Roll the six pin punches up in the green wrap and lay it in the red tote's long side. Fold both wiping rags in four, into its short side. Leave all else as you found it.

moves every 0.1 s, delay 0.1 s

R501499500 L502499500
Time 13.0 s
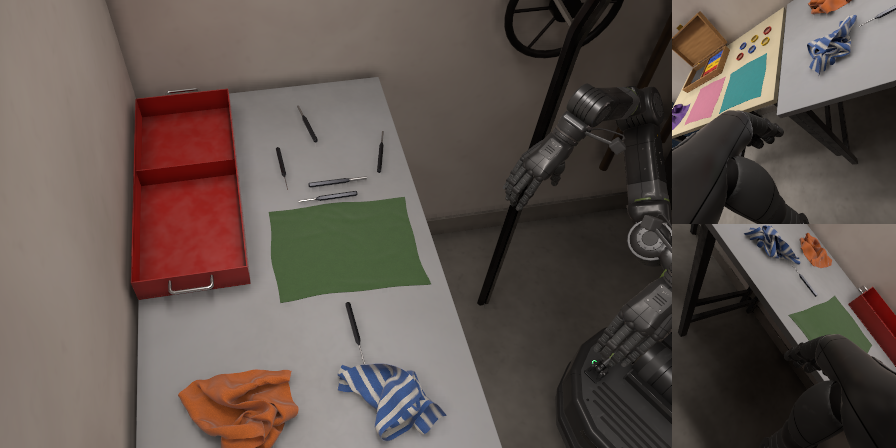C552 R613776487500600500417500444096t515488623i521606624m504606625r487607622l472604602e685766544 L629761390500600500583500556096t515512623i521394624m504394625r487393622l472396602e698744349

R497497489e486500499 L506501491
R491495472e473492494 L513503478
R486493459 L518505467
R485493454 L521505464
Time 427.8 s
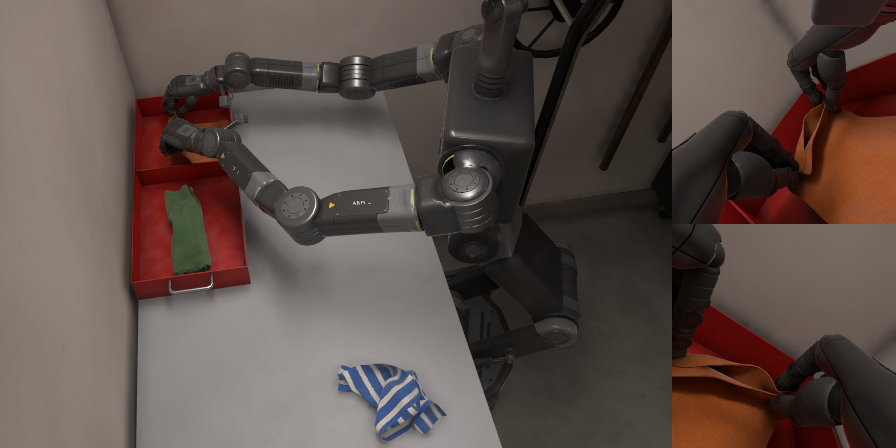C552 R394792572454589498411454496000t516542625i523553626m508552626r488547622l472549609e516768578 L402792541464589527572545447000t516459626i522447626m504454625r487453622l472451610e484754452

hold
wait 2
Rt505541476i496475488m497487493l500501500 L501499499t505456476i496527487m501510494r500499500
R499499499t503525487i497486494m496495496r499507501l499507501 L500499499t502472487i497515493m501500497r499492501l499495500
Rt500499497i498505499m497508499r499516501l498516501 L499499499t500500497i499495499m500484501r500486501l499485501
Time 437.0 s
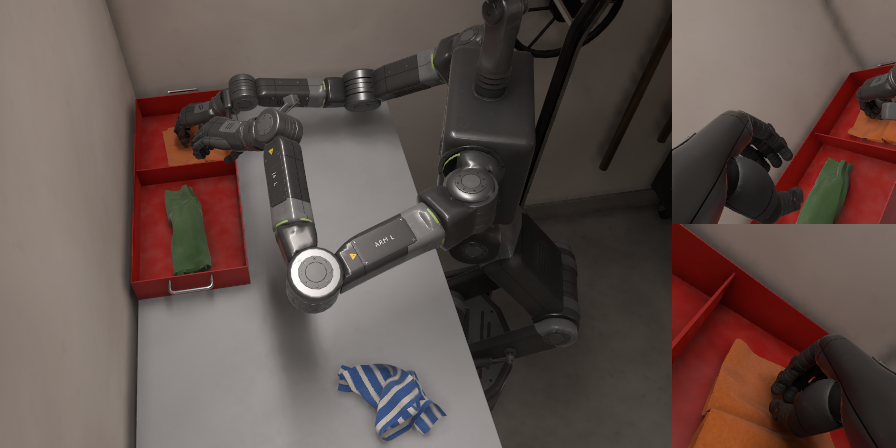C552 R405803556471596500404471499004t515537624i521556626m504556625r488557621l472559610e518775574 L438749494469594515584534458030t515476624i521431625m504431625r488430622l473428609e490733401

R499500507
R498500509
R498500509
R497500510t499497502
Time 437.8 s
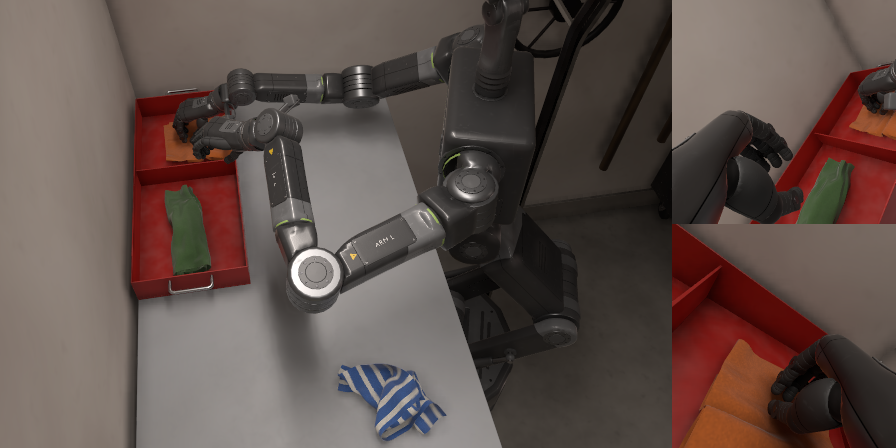C552 R403803561471596500404471499004t516537625i521556626m504556625r488557621l472559610e517772575 L438749494469594515584534458030t515476624i521431625m504431625r488430622l473428609e490733401

R498500510
R499497508500501500500
R499492505500502500500
R500488502500503501500
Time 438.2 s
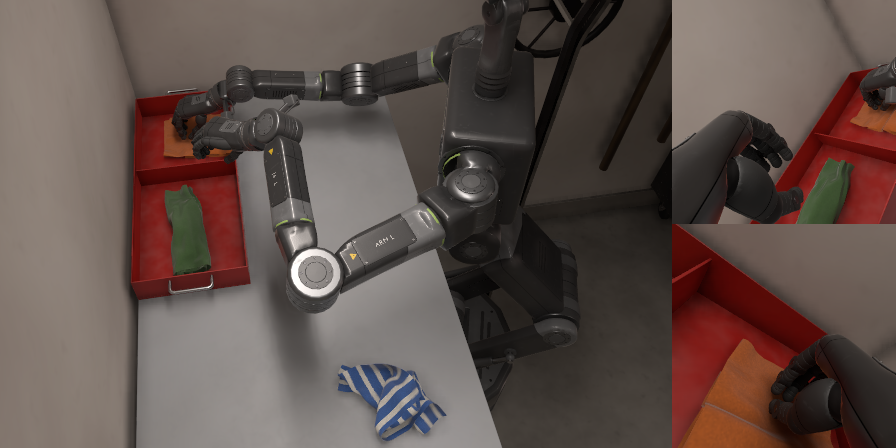C552 R402803564471596500404471500004t515536625i521556626m504556625r488557621l472559610e516771576 L438749494469594515584534458030t515476624i521431625m504431625r488430622l473428609e490733401

R501484498500504501500t499500500
R503480493500509500500t501502500 L502498500
R503474487500514499500
R503471485500518499500
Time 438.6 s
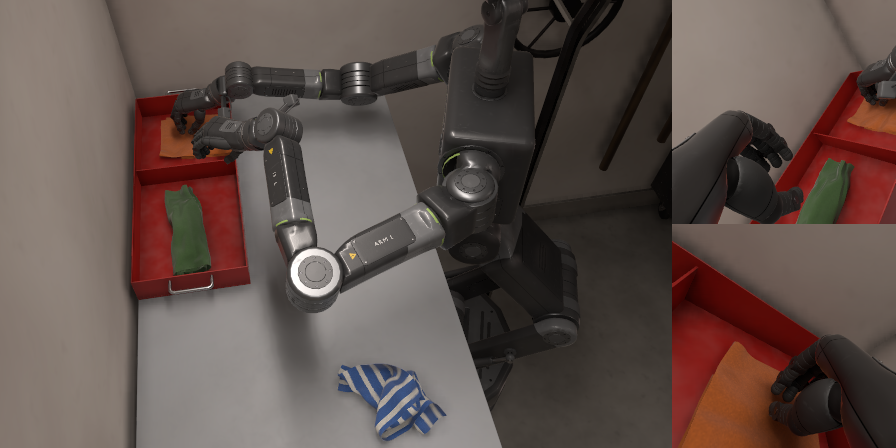C552 R402796563471596503405471509005t514536625i521556626m504556625r488557621l472559610e515771574 L438749494469594515584534458030t515476624i521431625m504431625r488430622l473428609e490733401

R503473485500517499500
R503482491500512499500
R502492497
hold
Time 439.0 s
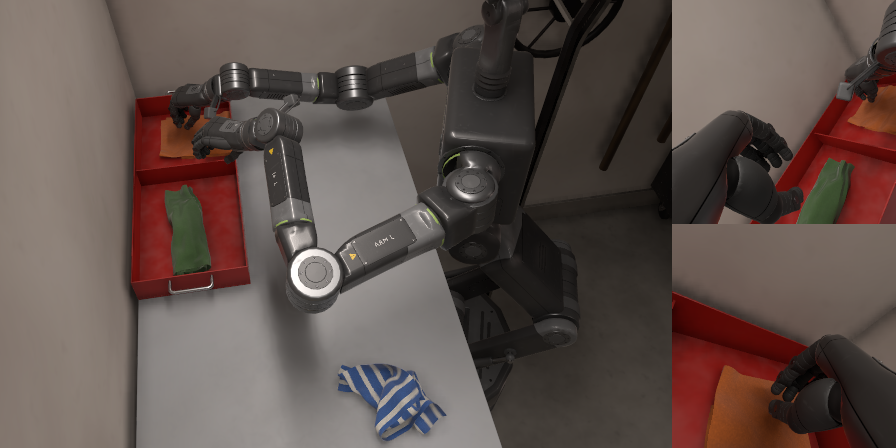C552 R403788558473596508408472528004t515537625i521556626m504556625r488557621l472559610e512768568 L438749493469594515584534458030t515476624i521431625m504431625r488430622l473428609e490733401

R501499501
hold
hold
hold
R502499502 B500500501
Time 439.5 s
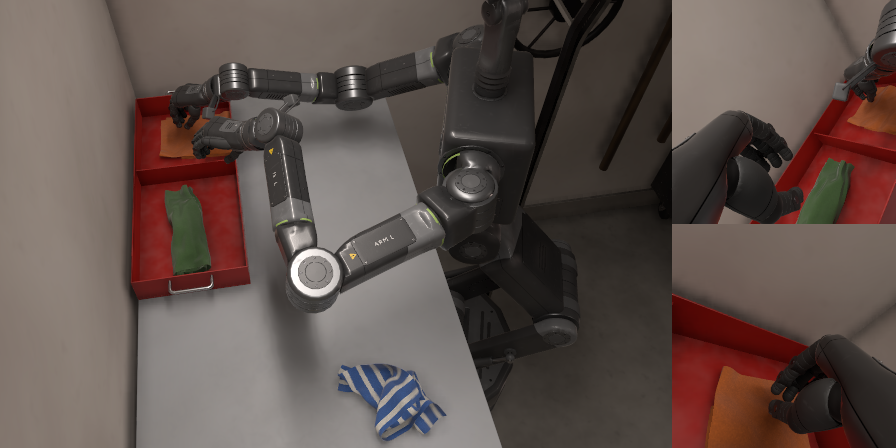C552 R403788558474596508408472528004t515537625i521556626m504556625r488557621l472559610e512768568 L438749494469594515584534458030t515476624i521431625m504431625r488430622l473428609e490733401

R503499505 B500500503
R503499508500501500500 B500500505
R504499510500502500500 B500500507
R505499512500502500500 B500500509
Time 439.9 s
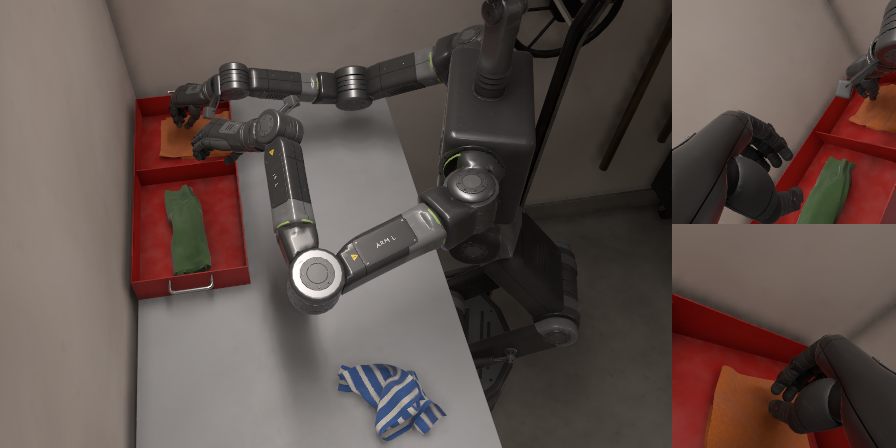C552 R403788559474596508408472528004t515537625i521556626m504556625r488557621l472559610e512769569 L438749492469594515585534459030t515476624i521431625m504431625r488430622l473428609e492733400

R506499515500502500500 B500500512
R507499518500503500500 B499500514
R508498520500503500500 B499501515
R509498522500504500500 B500501516
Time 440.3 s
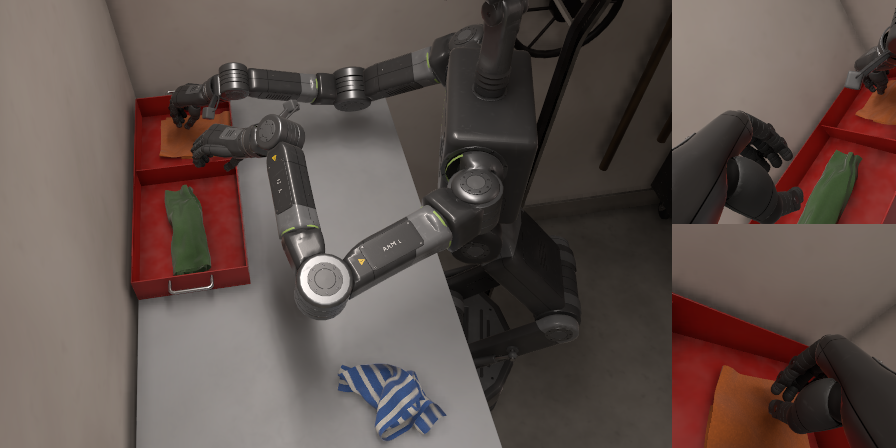C552 R403788559474596508408473528004t515537625i521556626m504556625r488557621l472559610e512771570 L438749487469594514586534462030t515476624i521431625m504431625r488430622l473428609e496733397

R509498524500504500500 B500500518
R509500526500504500500 B500500521
R510499529500504500500e508504518 B500500522
R511499529500505500500e508503519 B500501522
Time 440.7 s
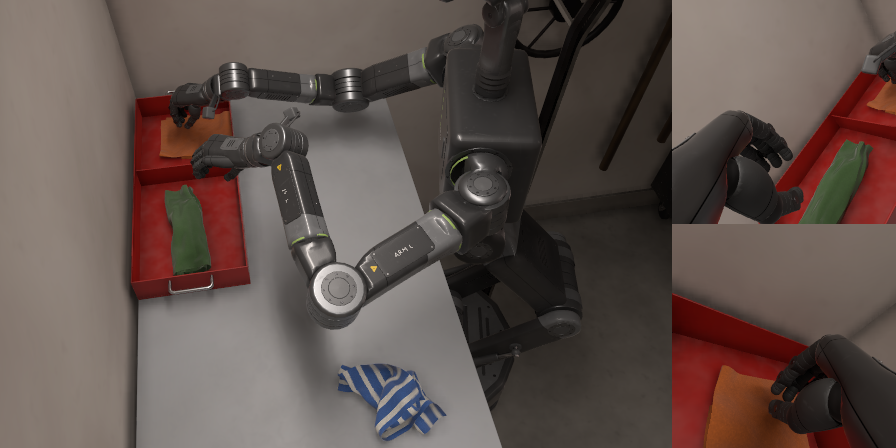C552 R403788559473596508408472527004t515537625i521556626m504556625r488557621l472559610e510773572 L439749478468594512588534468030t515476624i521431625m504431625r488430622l473428609e501733392

R512499530500505500500 B499501523
R512499530500505500500 B499500524
R512498531500505500500 B499500524
R512499532500505500500 B500500524
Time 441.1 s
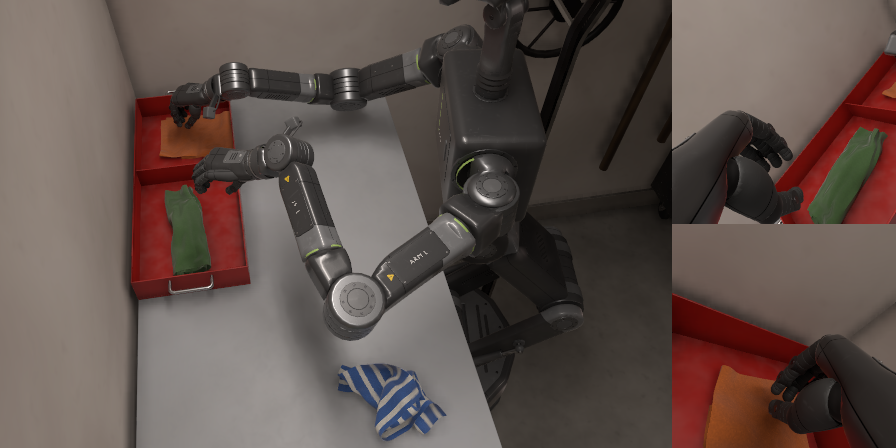C552 R403788559474596508408472528004t515537625i521556626m504556625r488557621l472559610e509775574 L441749469467594510590534474030t515476624i521431625m504431625r488430622l473428609e509733387

R512499533500505500500 B500501525
R512499532501505500500 B500501526
R512499531500506500500 B499501525
R512499530500506500500 B499500524
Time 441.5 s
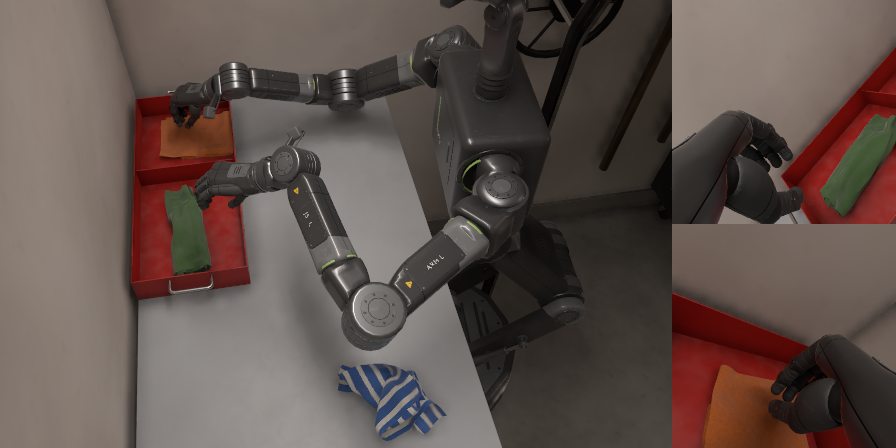C552 R403788559473596508408472528004t515537625i521556626m504556625r488557621l472559610e508777576 L443749459467594507592534480030t515476624i521431625m504431625r488430622l473428609e517733382

R512499531500505500500 B499500524
R511499530500504500500 B500500523
R510499529500505500500 B500500522
R509499526500505500500 B500500520
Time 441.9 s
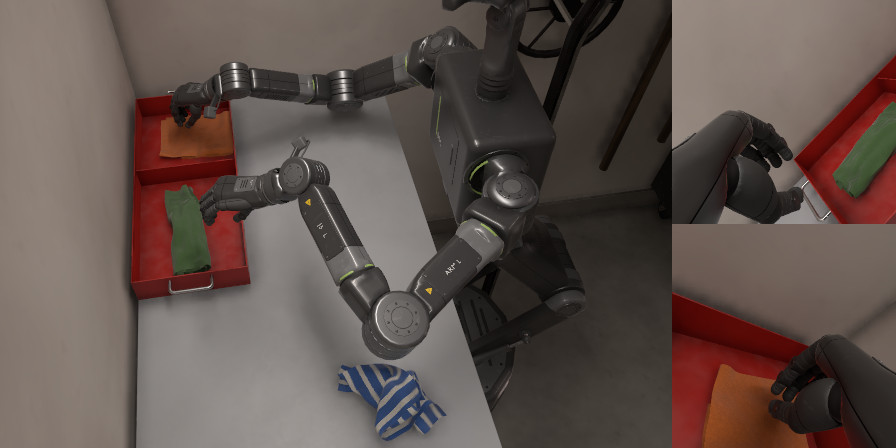C552 R403788559473596508408472528004t515537625i521556626m504556625r488557621l472559610e506778578 L446749450466594505593534487030t515476624i521431625m504431625r488430622l473428609e525733378

R509499524500504500500 B499501520
R509498523500503500500 B499501518
R509499520500503500500 B500500517
R508498519501503500500e506498513 B500500515
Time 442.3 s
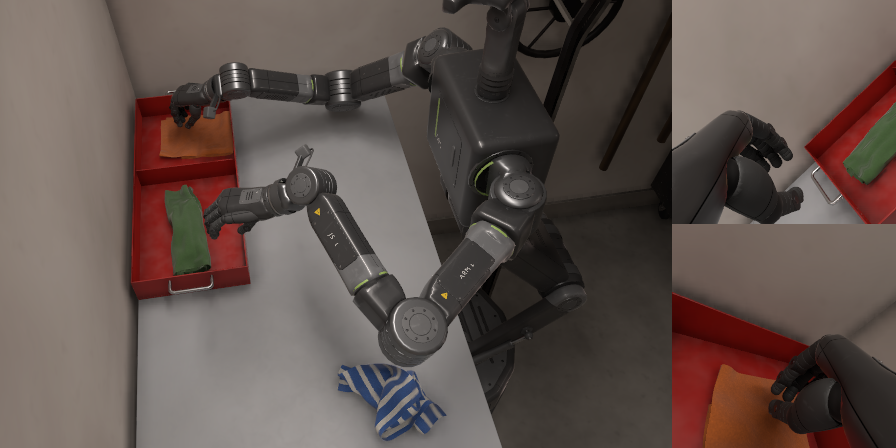C552 R403787559473596508408472528004t515537625i521556626m504556625r488557621l472559610e506779579 L449749442466594503594534492030t515476624i521431625m504431625r488430622l473428609e532733375

R506500517501503499500 B500500513
R505499515500503500500 B500500511
R505498510 B500500509
R504498508500501500500 B500501507
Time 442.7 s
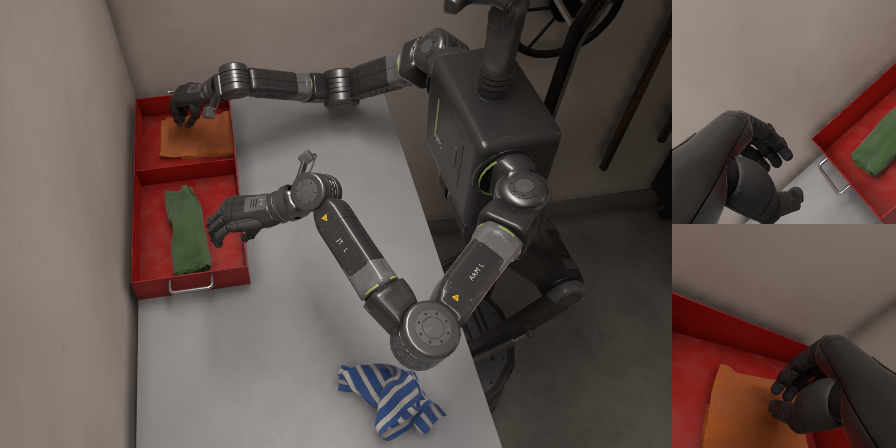C552 R403788559473596508408472528004t515537625i521556626m504556625r488557621l472559610e505779580 L451749438466594502594534495030t515476624i521431625m504431625r488430622l473428609e536733374

R503498506 B500500504
R502499503 B500500502
hold
hold
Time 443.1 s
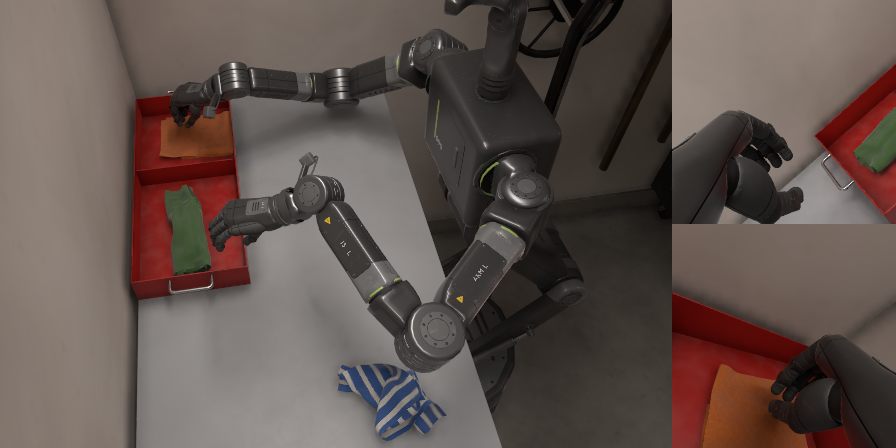C552 R403788560474596508408472528004t515537625i521556626m504556625r488557621l472559610e505779581 L451749437466594501594534495030t515476624i521431625m504431625r488430622l473428609e537733373

hold
R497501496499506499500t500499500i500501500m500501500r500501500l500501500
R493504492498513497500t500494500i500507500m500507500r500507500l500506500
R491506489497517496500t500488500i500513500m500512500r500509500l501508500
R491505490497517496500t500488500i500513500m500513500r500510500l500508500
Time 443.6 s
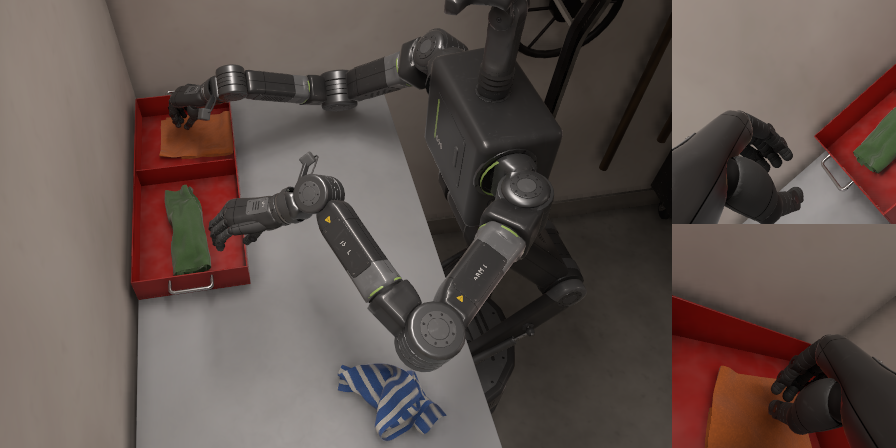C552 R401789558477597509411476538010t515534625i521559626m504560625r488560621l472562610e500778573 L451749437466594501594534495030t515476624i521431625m504431625r488430622l473428609e537733373

R491505491498516497500t500491499r500509500l500508500
R491505491498517497500l500506500
R491505490498517496500r500503500
R491505490497517496500
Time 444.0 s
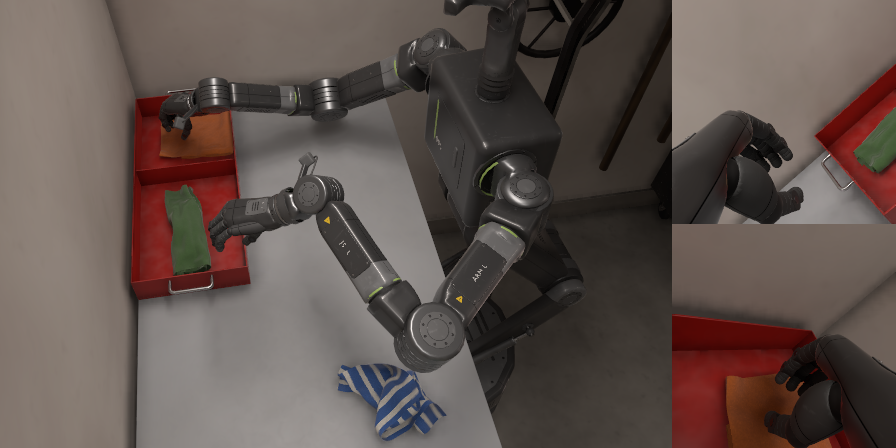C552 R397792554484598509421482559032t515523624i521570626m504571625r488571621l472572610e494774562 L451749437466594501594534495030t515476624i521431625m504431625r488430622l473428609e537733373

R491505491498516497500
R491505491498516497500
R491505491498516496500
R492505491497516497500
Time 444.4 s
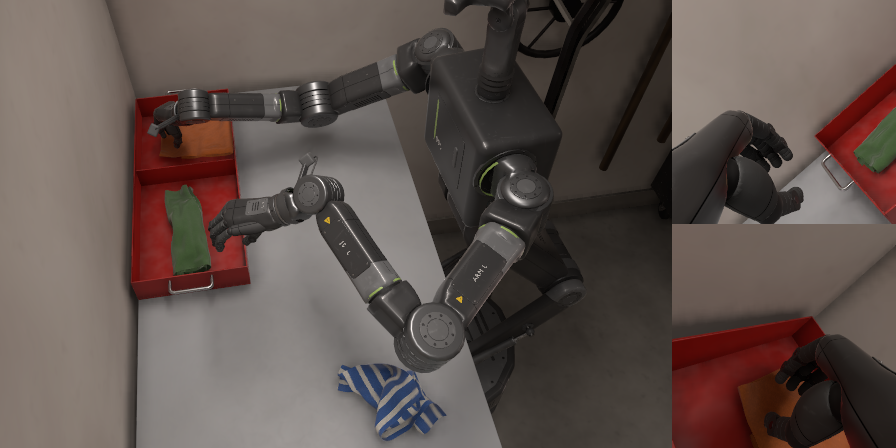C552 R393795550492599509436488576032t515523624i521570626m504571625r488571621l473572610e487765550 L451749437466594501594534495030t515476624i521431625m504431625r488430622l473428609e537733373

R496502495498510498500
R499500498
hold
hold
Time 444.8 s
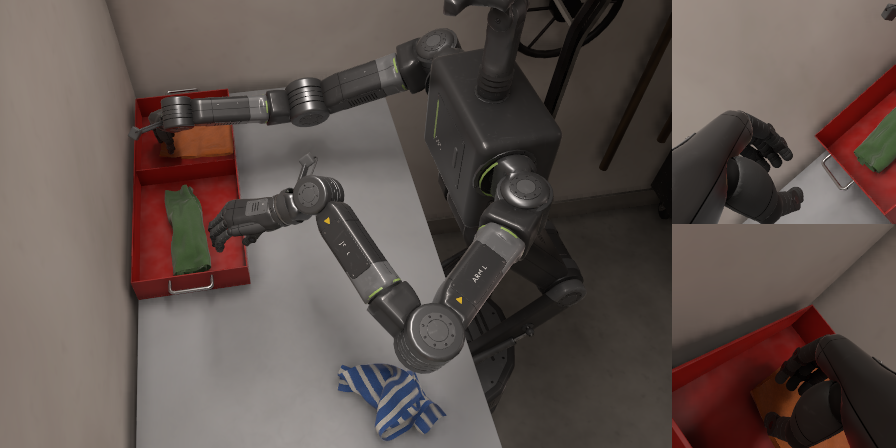C552 R391796548495600507446492584032t515523624i521570626m504571625r488571621l473572610e484759545 L451749437466594502594534495030t515476624i521431625m504431625r488430622l473428609e537733373

hold
hold
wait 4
R501506500
R501512501
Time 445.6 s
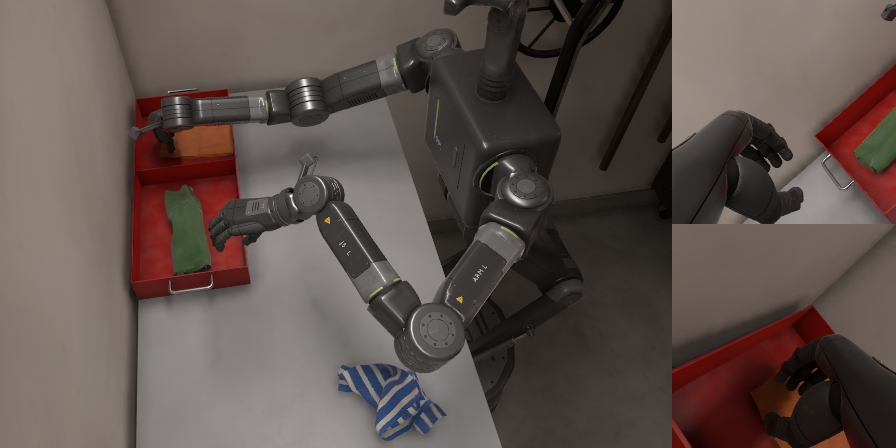C552 R391796548495600507445492583032t515523624i521570626m504571625r488571621l473572610e484759545 L451749437466594502594534495030t515476624i521431625m504431625r488430622l473428609e537733373

R501514501
R501511501
R501509500
R501508500
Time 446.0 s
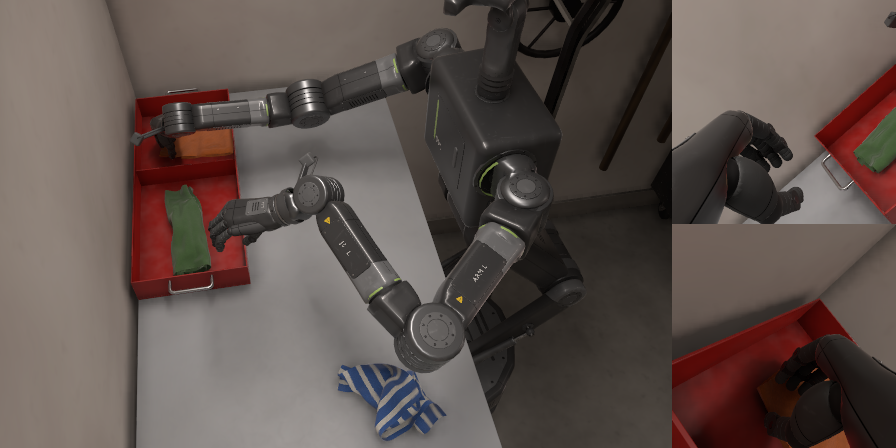C552 R391802549495600507445492583032t515523624i521570626m504571625r488571621l473572610e485760544 L451749437466594502594534495030t515476624i521431625m504431625r488430622l473428609e537733373

R501507500
R501507500
R502506500
hold
